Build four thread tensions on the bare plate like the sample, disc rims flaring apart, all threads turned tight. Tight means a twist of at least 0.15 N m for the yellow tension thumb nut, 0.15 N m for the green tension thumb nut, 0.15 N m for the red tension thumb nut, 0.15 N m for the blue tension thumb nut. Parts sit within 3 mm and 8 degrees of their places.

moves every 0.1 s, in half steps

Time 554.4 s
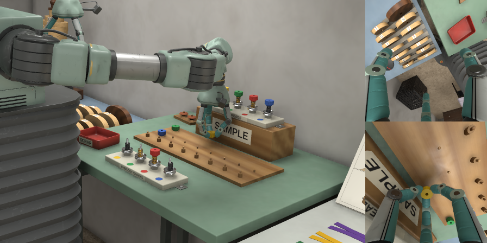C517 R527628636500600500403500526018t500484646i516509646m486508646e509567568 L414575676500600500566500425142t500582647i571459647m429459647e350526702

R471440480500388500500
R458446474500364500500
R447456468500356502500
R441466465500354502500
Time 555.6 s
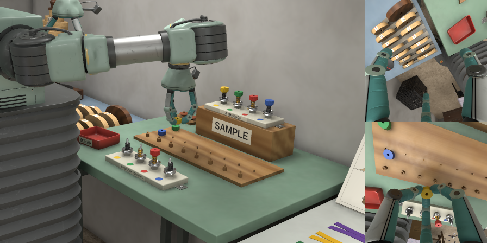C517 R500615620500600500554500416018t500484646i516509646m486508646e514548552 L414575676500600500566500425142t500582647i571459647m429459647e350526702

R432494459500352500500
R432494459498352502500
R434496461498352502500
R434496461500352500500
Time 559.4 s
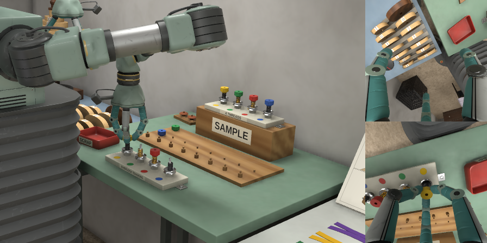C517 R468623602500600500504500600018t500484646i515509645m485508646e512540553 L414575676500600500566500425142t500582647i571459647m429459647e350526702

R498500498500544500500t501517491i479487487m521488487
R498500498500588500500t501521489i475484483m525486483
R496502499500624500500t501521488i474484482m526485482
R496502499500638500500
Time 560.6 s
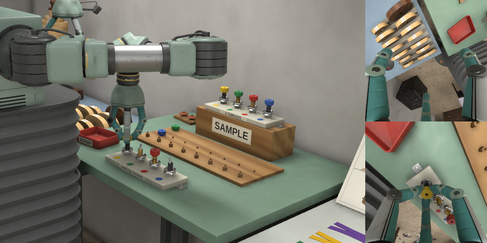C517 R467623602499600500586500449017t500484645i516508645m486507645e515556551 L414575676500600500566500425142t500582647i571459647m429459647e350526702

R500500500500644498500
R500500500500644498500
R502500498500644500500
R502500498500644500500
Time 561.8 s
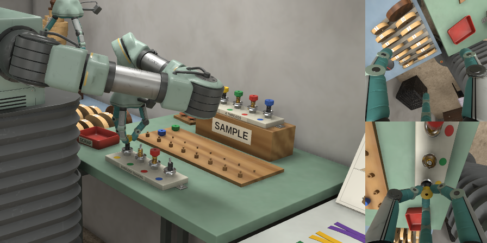C517 R468623602500600500402500481017t500484645i516508645m486507645e512578551 L414575676500600500566500425142t500582647i571459647m429459647e350526702

R499500496500644500500e496512501
R497500495500644500500e498508500
R497500495500644500500e498508500
R497500495500642502500
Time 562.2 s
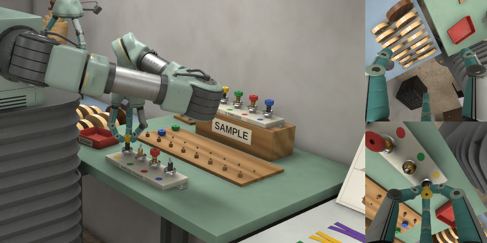C517 R468623602500600500419500558017t500484645i516508645m486508645e512580551 L415575676500600500566500425142t500582647i571459647m429459647e350526702

R497500495500642502500
R496502497500636502500
R494500497500600500500
hold
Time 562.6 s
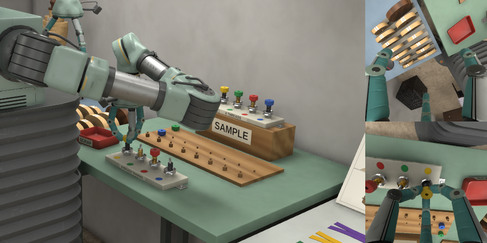C517 R468623602500600500473500596017t500484645i516508645m486508645e511585551 L415575675500600500566500425142t500582647i571459647m429459647e350526702

Rt501521488i473486482
hold
hold
hold
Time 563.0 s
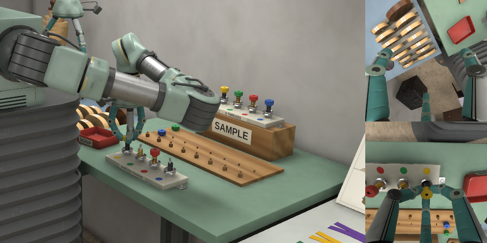C517 R468623602500600500479500598017t500484645i516509645m486508645e510586551 L415575675500600500566500425142t500582647i571459647m429459647e350526702

R496500499500496500500t501511495i485492493m514493493
R496500499500484500500t500499500i500499500m501500500
R496500499500448500500t500499500i501501500m499501500
R496500497500408500500t500498500i502501500m498501500
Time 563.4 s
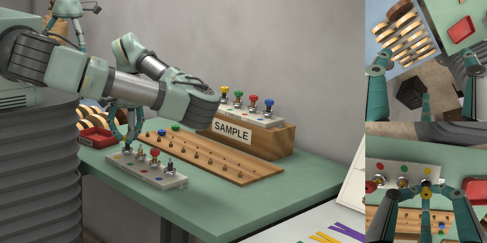C517 R468623602500600500470500595021t500482646i517509646m484508646e511585551 L414575675500600500566500425142t500582647i571459647m429459647e350526702

R496500497500378500500t500497500i503502500m498502500
R498498498500364500500t500494500i506503500m495503500
R498498500500360500500t500493500i504502501m495503500
R500496498500358500500m496503500
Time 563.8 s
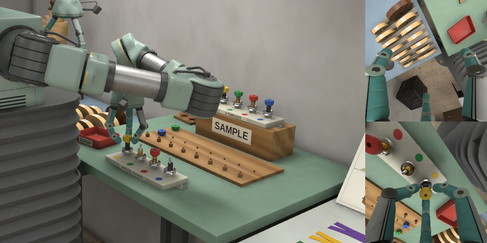C517 R467623602500600500410500544033t500475646i522512646m479512646e513578551 L414575676500600500566500425142t500582647i571459647m429459647e350526702

R500496498500358500500t500498500
R500496498500358500500i501501500
R498498498500358500500
R498498498500358500500
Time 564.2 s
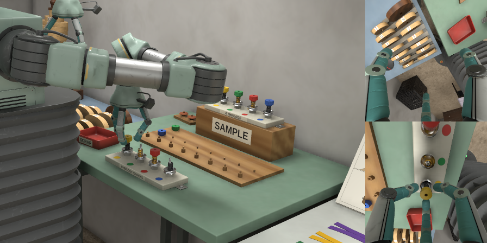C517 R468623602500600500406500466036t500474646i523513646m478513646e514570550 L414575676500600500566500425142t500582647i571459647m429459647e350526702

R498496498500358500500
R498496498500358500500
R498496498500360500500
R498498498500360500500
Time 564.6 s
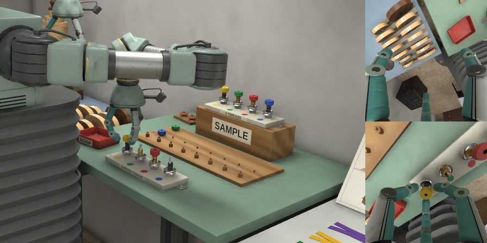C517 R467623602500600500450500413036t500474646i523513646m478513646e515562550 L414575676500600500566500425142t500582647i571459647m429459647e350526702

R498498498500358500500
R498496498500358500500
R500496500500358500500
R500496500500358500500
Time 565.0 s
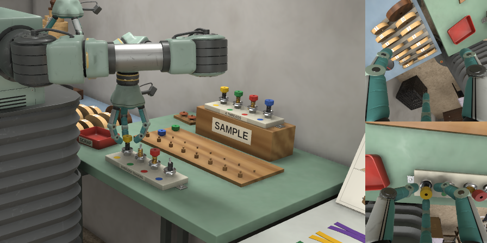C517 R467623602500600500537500407036t500474646i523513646m478513646e515555551 L414575676500600500566500425142t500582647i571459647m429459647e350526702

R500498498500358500500
R498498498500358500500
R498498498500358500500
R498496498500358500500
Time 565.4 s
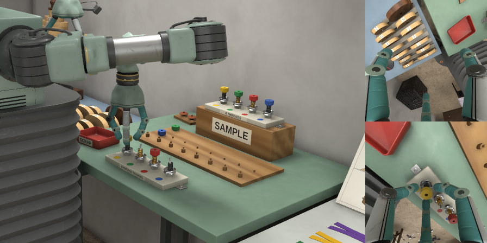C517 R467623602500600500592500462036t500474646i523513646m478513646e514548552 L414575676500600500566500425142t500582647i571459647m429459647e350526702

R500496498500358500500
R500498498500358500500
R498498498500358500500
R498498498500358500500
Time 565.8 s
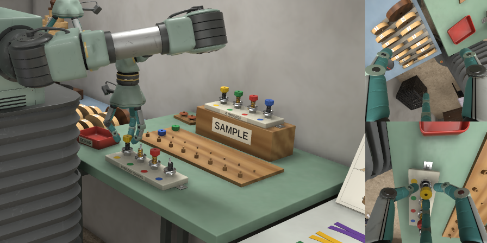C517 R468623602500600500592500540036t500474646i523513646m478513646e513542553 L414575676500600500566500425142t500582647i571459647m429459647e350526702

R498498498500358500500
R498498498500358500500
R498498498500358500500
R498498498500366500500
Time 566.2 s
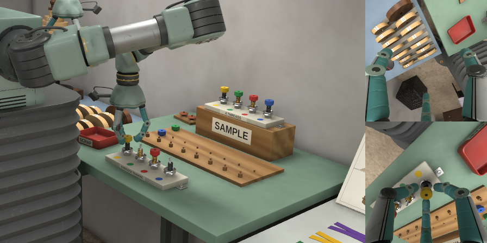C517 R467623602500600500536500593036t500474646i523513646m478513646e511536554 L414575676500600500566500425142t500582647i571459647m429459647e350526702

R500498500500404500500
R500498498500446500500
hold
hold
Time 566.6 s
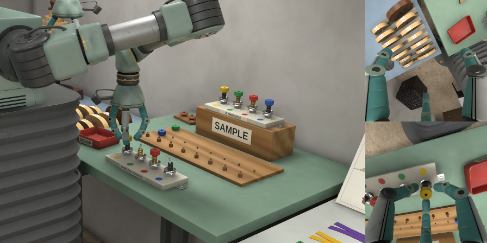C517 R468623602500600500503500600036t500474646i523513646m478513646e510534555 L414575676500600500566500425142t500582647i571459647m429459647e350526702

hold
hold
R498496498500504500500t500504500i496498500m504498500
R498498500500506500500
R498498500500510500500t500504500i496498500
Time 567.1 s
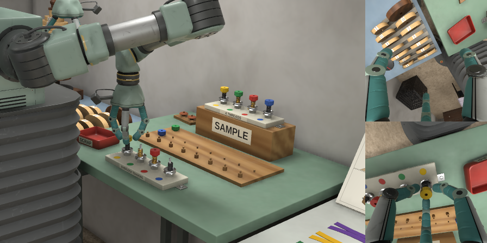C517 R468623602500600500505500600030t500477646i520512646m480511646e510534555 L414575676500600500566500425142t500582647i571459647m429459647e350526702

R498498498500520500500t500504500i496498500m504498500
R498498498500554500500t500504500i496498500m504498500
R498498498500592500500t500504500i496498500m504498500
R498498498500620500500t500504500i496497500m504498500
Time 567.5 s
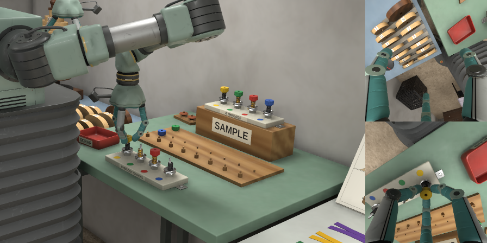C517 R467623602500600500537500593022t500481646i516510647m484510647e511536555 L414575676500600500566500425142t500582647i571459647m429459647e350526702

R500498498500634500500t500499500i500499500m500499500
R498498498500638500500t500508496i489494494m510492494
R498498498500640500500t500516491i479489486m520486486
R498498498500640500500t500522487i472485480m527482479
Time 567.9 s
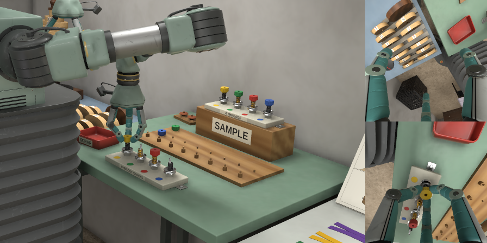C517 R468623602500600500591500540018t500483645i514508645m486510646e513541553 L415575676500600500566500425142t500582647i571459647m429459647e350526702

R498498498500640500500t500521488m526482480
R498496498500640500500i474485482m525482482
R498496498500640500500t500515493i481489488m518485488
R498496498500640500500t500516492i479488487m519484487
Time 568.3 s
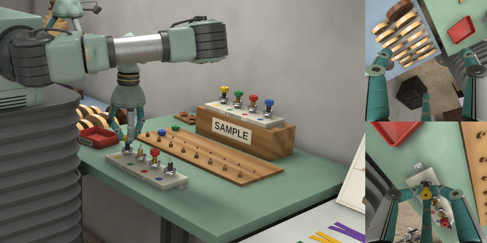C517 R468623602500600500593500464018t500483645i514508645m486510646e514548552 L414575676500600500566500425142t500582647i571459647m429459647e350526702

R498496498500640498500t500519490i477487484m522483484
R496496497500640498500t500521488i474486482m525481481
R496496497500640498500
R496496497500640500500m524482481
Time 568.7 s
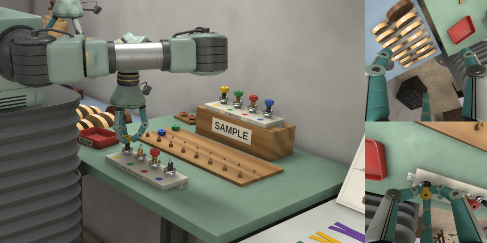C517 R468623602500600500540500408017t500483645i514508645m487510645e515554551 L415575676500600500566500425142t500582647i571459647m429459647e350526702

R498496500500640500500
R498496500500640500500
R498496500500640500500
R498496500500640500500
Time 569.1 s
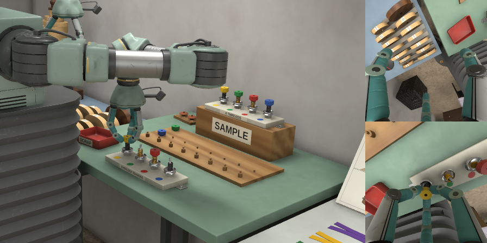C517 R468623602500600500463500407017t500483645i514508645m486510645e515561550 L414575675500600500566500425142t500582647i571459647m429459647e350526702

R498496500500640500500
R498496500500640498500i475485482m524481481
R498496500500640498500
R498496500500638498500
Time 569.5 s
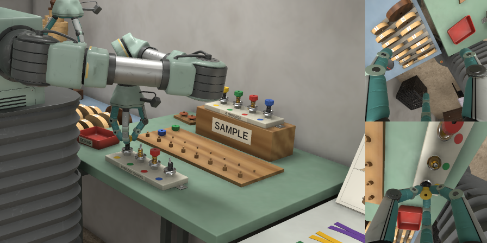C517 R467623602500600500408500461017t500483645i514508645m486510645e514568550 L414575676500600500566500425142t500582647i571459647m429459647e350526702

R498496500500638500500
R500496500500640500500t500519490i477487485m520482484
R500496498500640500500t500517492i480489488m518483487
R500496498500640500500t500516492i481489488m517483487
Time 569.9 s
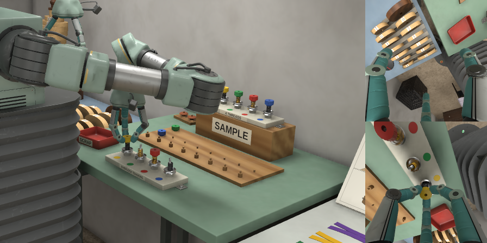C517 R467623602500600500407500537018t500483645i514508646m486509646e513576550 L414575676500600500566500425142t500582647i571459647m429459647e350526702

R500496498500640500500t500518491i479487486m520482485
R500496498500640500500t500520489i476486484m523481483
R500496498500632500500t500522488i475485482m524481481
R500496498500596500500
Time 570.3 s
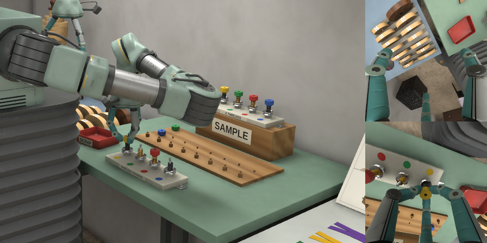C517 R467623602500600500458500591017t500483646i514508645m486509646e511583551 L414575676500600500566500425142t500582647i571459647m429459647e350526702

R498496498500554500500
hold
hold
Rt500516492i482489489m517483488
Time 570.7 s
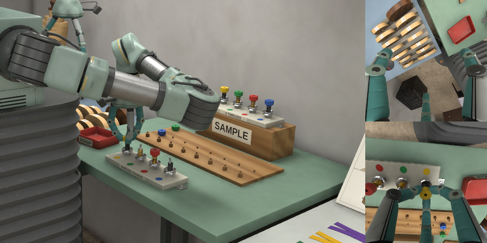C517 R467623602500600500473500596017t500483646i514508645m486509646e511585551 L414575676500600500566500425142t500582647i571459647m429459647e350526702

Rt500515493i483490490m516484489
R501496496500498500500t500508497i491495496m508492495
R501498496500494500500t500501500i500499500m501500500
R501498496500470500500t500499500i501500500m500501500
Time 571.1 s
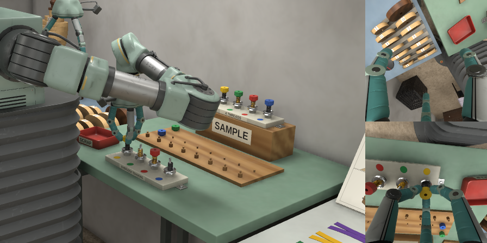C517 R467623602500600500471500596020t500482646i515509646m484510647e511585551 L414575676500600500566500425142t500582647i571459647m429459647e350526702

R500498498500428500500t500498499i502501499m499501499
R500498498500392500500t500496499i503501499m498502499
R498498498500370500500t500494500i506502500m495503500
R498498498500362500500i506502501m495503501
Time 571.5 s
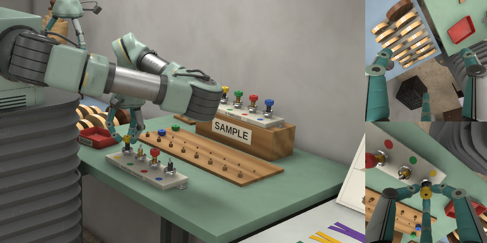C517 R468623602500600500423500564030t500476646i519511646m481512646e512580551 L414575676500600500566500425142t500582647i571459647m429459647e350526702

R498498498500360500500m496502501
R498496498500360500500
R498496498500360500500
R498496498500360500500m499500500
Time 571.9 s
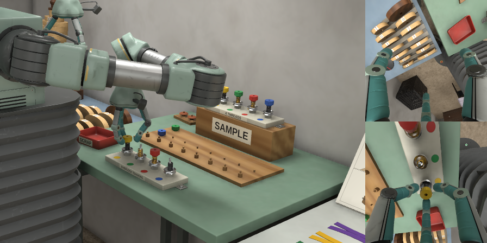C517 R467623602500600500400500490035t500475646i522513647m479513647e514572551 L414575676500600500566500425142t500582647i571459647m429459647e350526702

R498498498500360502500
R498498498500360502500
R500498498500360502500
R500498498502358500500
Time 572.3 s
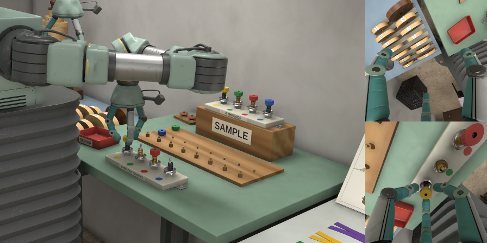C517 R468623602500600499437499422035t500475646i522513647m478513647e515564551 L414575676500600500566500425142t500582647i571459647m429459647e350526702

R500498498502358500500
R498496498500360500500
R498496498500360500500
R498496500500360500500
